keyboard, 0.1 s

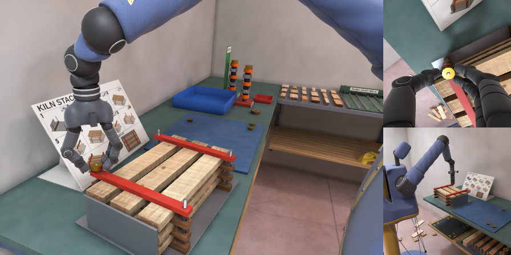R -237 360 587, 0 100 0, 86 0 51, 31, tips 0 -28 176, 15 26 178, -15 26 178. Base. Camera 1372, 2 39 92, 100 -5 0

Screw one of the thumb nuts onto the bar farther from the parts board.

> q9
